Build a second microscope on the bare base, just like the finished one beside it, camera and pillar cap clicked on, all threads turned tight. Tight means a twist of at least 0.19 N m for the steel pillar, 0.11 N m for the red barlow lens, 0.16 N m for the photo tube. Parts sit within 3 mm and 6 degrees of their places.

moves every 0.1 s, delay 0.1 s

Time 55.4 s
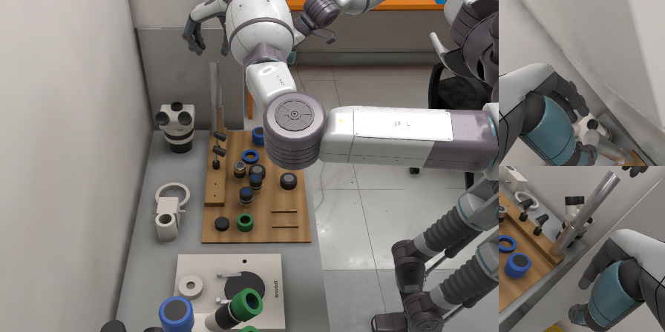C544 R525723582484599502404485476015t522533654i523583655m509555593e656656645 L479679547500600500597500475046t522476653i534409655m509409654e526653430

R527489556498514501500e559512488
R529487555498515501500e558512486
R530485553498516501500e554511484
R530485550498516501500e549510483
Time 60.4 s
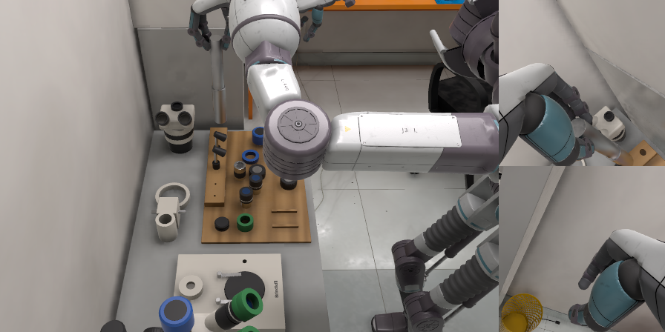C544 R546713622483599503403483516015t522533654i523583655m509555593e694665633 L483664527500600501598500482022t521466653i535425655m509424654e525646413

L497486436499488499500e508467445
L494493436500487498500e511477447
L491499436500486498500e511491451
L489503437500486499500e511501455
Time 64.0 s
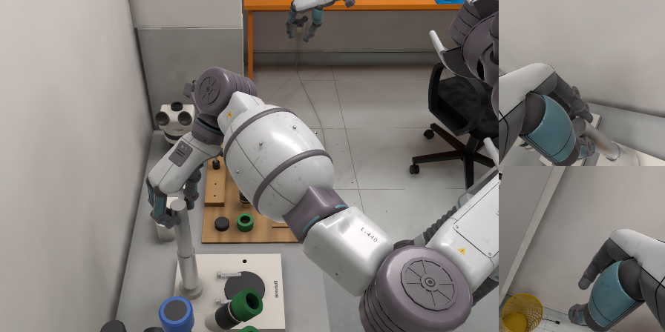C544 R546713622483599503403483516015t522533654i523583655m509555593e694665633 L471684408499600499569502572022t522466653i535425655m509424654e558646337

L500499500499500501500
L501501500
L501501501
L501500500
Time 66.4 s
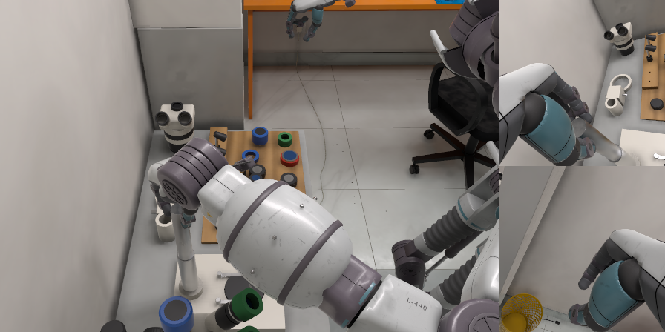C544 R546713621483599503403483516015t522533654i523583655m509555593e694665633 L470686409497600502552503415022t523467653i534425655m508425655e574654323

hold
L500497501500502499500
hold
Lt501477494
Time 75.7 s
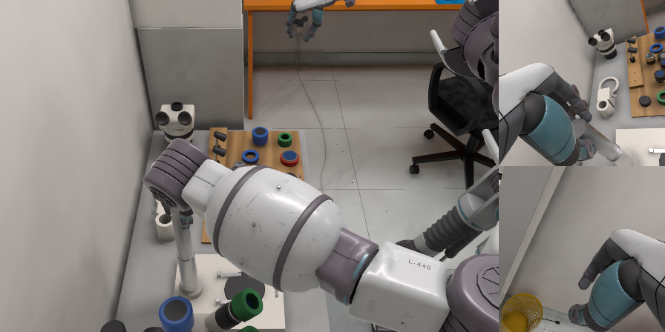C544 R547713622483599503403483516015t522533654i523583655m509555593e694665633 L471686409499600501546501411027t522469653i534421655m508421655e574633324

Lt500505500i500491500m500492500
Lt499506500
Lt499503500i499495500
Lt499500500m501498500
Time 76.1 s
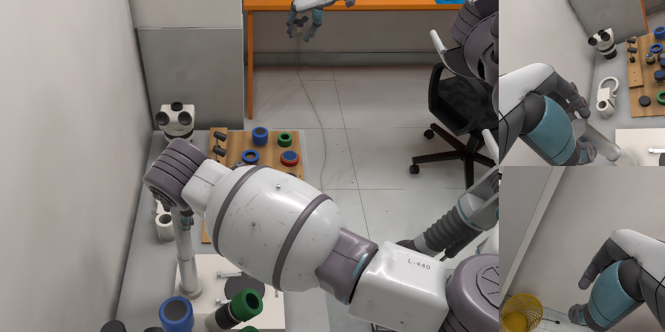C544 R547713622483599503403483516015t522533654i523583655m509555593e694665633 L471686409499600500546501411041t521474653i534413655m508413655e574633324

Lt500497500
L500500500499496500500
L500500500499487499500
L500500500500477499500
L501500500500470500500e514484493
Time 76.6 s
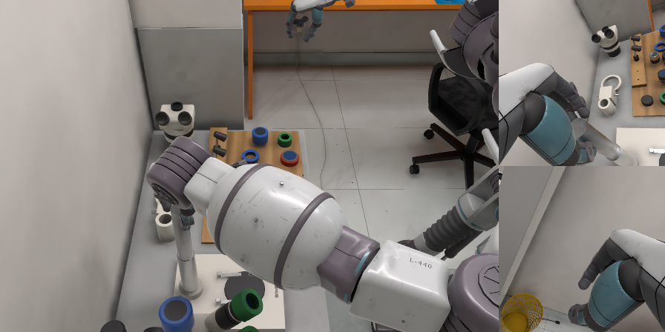C544 R546713622483599503403483516015t522533654i523583655m509555593e694665633 L470687409501600500557499418038t522471653i533413655m509413655e576631323

L501499500500466501500
L501499501500465501500
L500500501500465501500
L500500501500464500500
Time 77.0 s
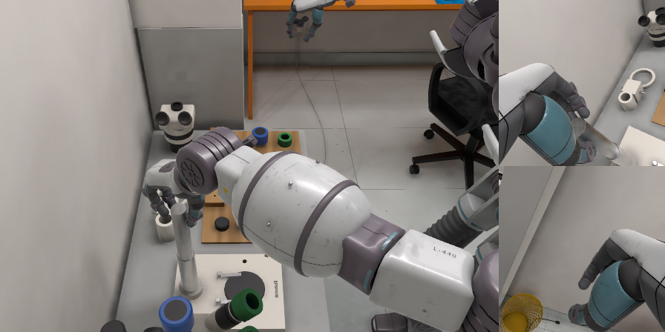C544 R547713622483599503403483516015t522533654i523583655m509555593e694665633 L471686409500600500588500453038t522471653i533413655m509413655e580625322

L499500501500462500500
L500500501499461500500
L500501500499458500500
L500500501499455500500e474486525
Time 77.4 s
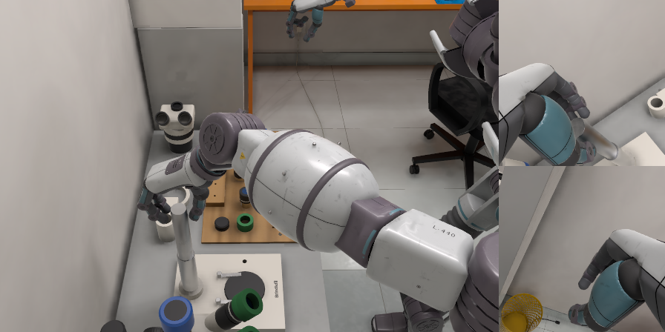C544 R547713622483599503403483516015t522533654i523583655m509555593e694665633 L471687409500600501600500506038t522471653i533413655m509413655e575621327

L499500501498454500500
L499499501498454500500e466484536
L500501501498454499500
L500500500498453499500e467489539
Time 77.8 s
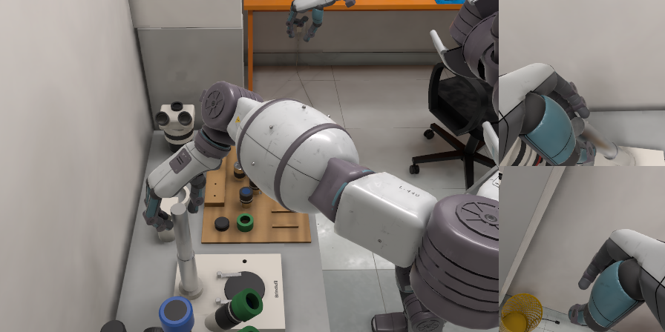C544 R547713622483599503403483516015t522533654i523583655m509555593e694665633 L470686409499600501575500566038t522471653i533413655m509413655e563616339

L500500500499453499500
L500500501499454499500e471492540
L500500501499454498500e475480544
Re500498500 L500499501498454498500e479472548
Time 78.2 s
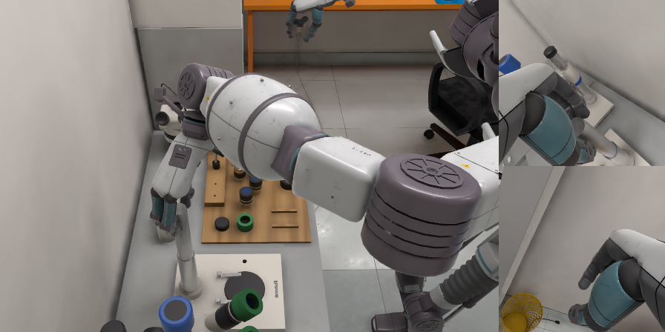C544 R547713622483599503403483516015t522533654i523583655m509555593e694665633 L470687409499600501520499598038t522471653i533413655m509413655e551612355

L500498501498462499500e485481537
L501501501499472499500
L500499500500484499500e494500511
hold
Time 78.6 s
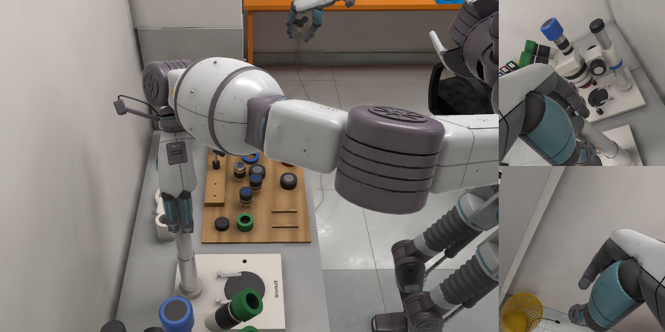C544 R547713622483599503403483516015t522533654i523583655m509555593e694664633 L470686410499600500471500596038t522471653i533413655m509413655e547608365

hold
hold
Li500501500m500502500
L500500500t500496500i500505500m500505500
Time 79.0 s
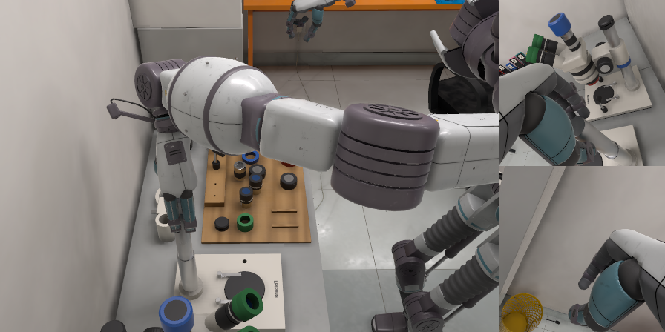C544 R547713622483599503403483516015t522533654i523583655m509555593e694664633 L470686409500600500469500595038t522471653i533413655m509413655e546607366

Lm500506500
Lt500496500i500505500m500506500
Lt500496500i500505500m500506500
Li500505500m500501500
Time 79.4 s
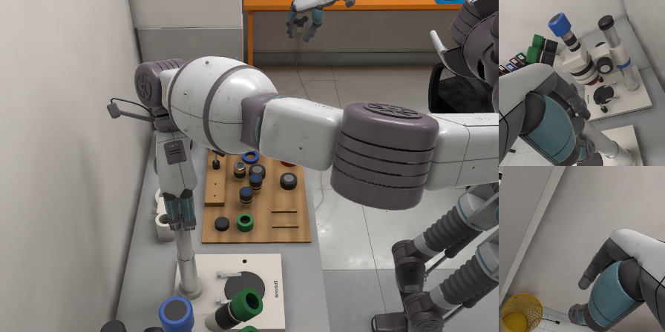C544 R547713622483599503403483516015t522533654i523583655m509555593e694664633 L470687409500600500469500595028t522467653i533418655m509419655e546607366

Lt499500500i500506500
Lt500495499i500503499m499504498
Lt501488497i499506498m499508497
Lt501483496i499508497m499510497
Lt501487497i499507498m500508498
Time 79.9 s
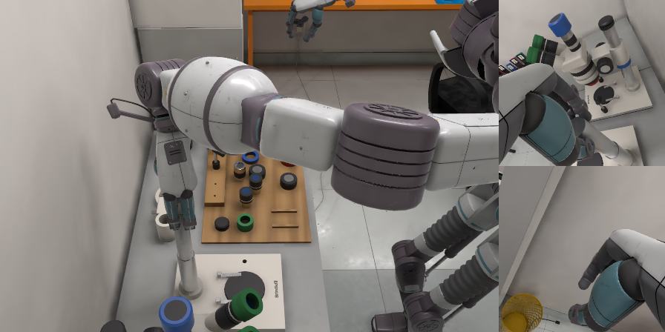C544 R547713622483599503403483516015t522533654i523583655m509555593e694664633 L471687409500600500469500595024t522465653i534421655m509421654e546607366

L500500501500508500500t501486497i499507498
L500500501500518500500m500508497
L500500500500531500500t501485496i499509498m500509497e514491483
L500500500500540500500t501486496i499508498
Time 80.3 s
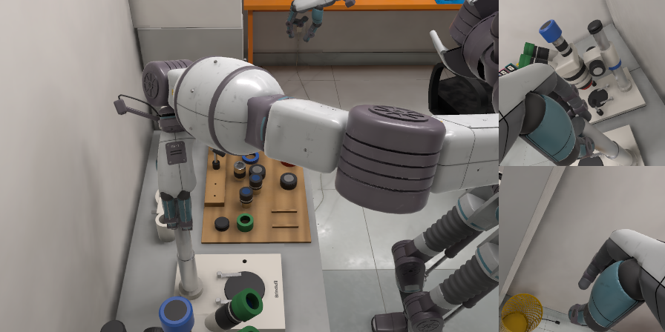C544 R547713622483599503403483516015t522533654i523583655m509555593e694664633 L470687409501600500492500600023t522464653i534421655m509421655e549606362

L500500500500545501500
L500500500501546501500t501483495i498509497e527497464
L500500500501546501500t501481495i498510497m499510496
L500500501501546500500t501480494m499511496
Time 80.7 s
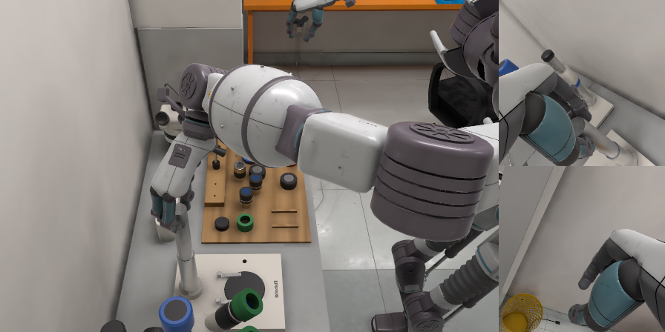C544 R547713622483598503403483516015t522533654i523583655m509555593e694664633 L471687409500600499554500584023t522465653i534421655m509421655e559604349

L500500501501546500500e532511459
L500500500501546501500
L500500500501546501500e531516464
L500500500501545500500
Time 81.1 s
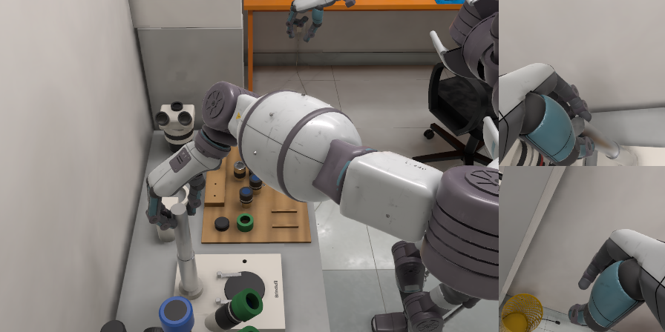C544 R547713621483599503403483516015t522533654i523583655m509555593e694664633 L471687409500600498594501533023t522464653i534421655m508422655e572610333

L499500501502543500500e524517474
L499500501502540500500
L499500501502538500500
L499500501501536500500e507515490
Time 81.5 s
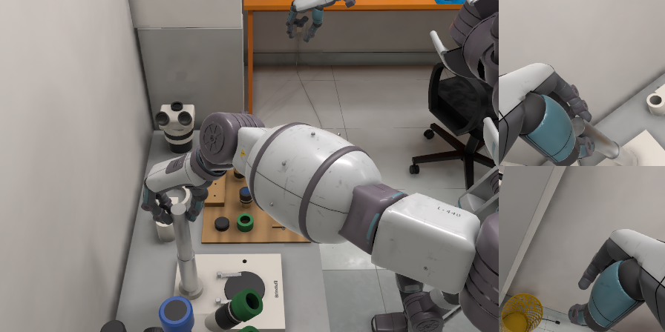C544 R547713621483599503403483516015t522533654i523583655m509555593e694664633 L471687409500600499597500475023t522465653i534422655m508422655e579617325

L499500501501535500500
Re500500500 L499500501501535500500e497530494
L499500501501535500500e491541496
L500500501501534500500
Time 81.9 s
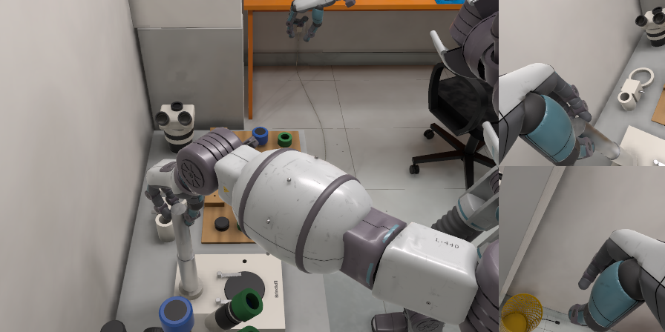C544 R547713622483599503403483516015t522533654i523583655m509555593e694664633 L471687409499600499573500431023t522465653i534422655m508423655e579628322

L500500501500529499500
L499500502500522499500
L499499502500513499500
Lt499479494m500508496
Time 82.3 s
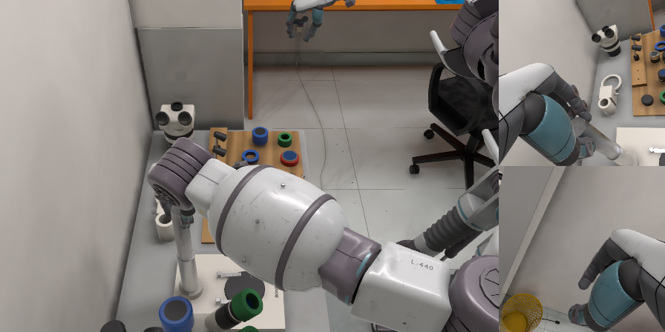C544 R547713622483599503403483516015t522533654i523583655m509555593e694664633 L471687409499600500547500412022t523466653i534422655m508423655e575634324

hold
hold
Lt499485496i499507498m500506498
Lt500496499i500502499m500502499
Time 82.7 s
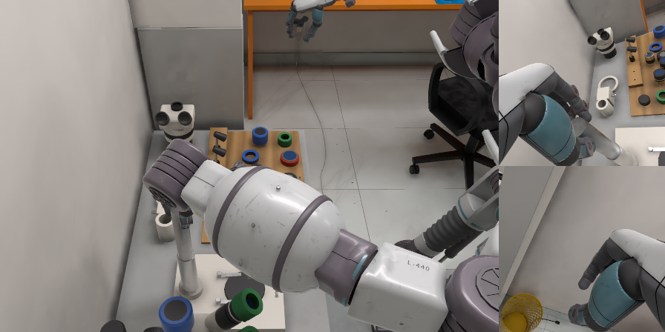C544 R547713622483599503403483516015t522533654i523583655m509555593e694664633 L471687409500600500546500411023t523466653i534422655m508423655e574634324

Lt500501500i500499500m500499500
hold
L500500501t500500499i500499500m500499500
Lt500499500i500498500m500499500
Lt500502500i500496500m500496500
Lt500505500i500492500m500491500
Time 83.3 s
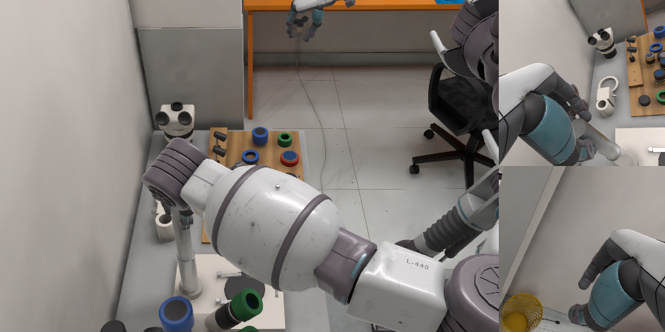C544 R547713622483599503403483516015t522533654i523583655m509555593e694664633 L470687409500600500546500411028t523469653i534420655m509421655e574634324

Lt499505500
Lt499503500
L500500500500497500500t499500500
L500500500500489500500t499498500
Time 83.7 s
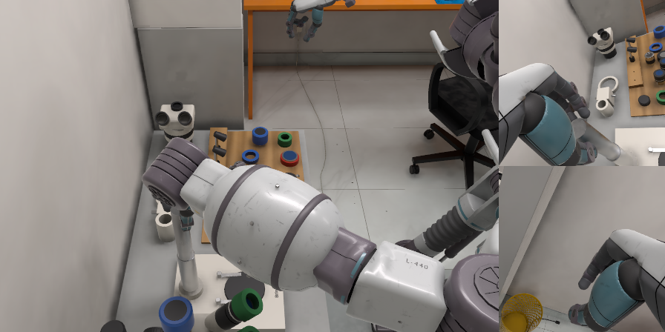C544 R547713622483599503403483516015t522533654i523583655m509555593e694664633 L470687409500600500546500411040t522474653i534413655m509413655e574634324

L501500500500479500500e511488494
L501500500500471500500
L501499500500467500500
L501499500500465501500
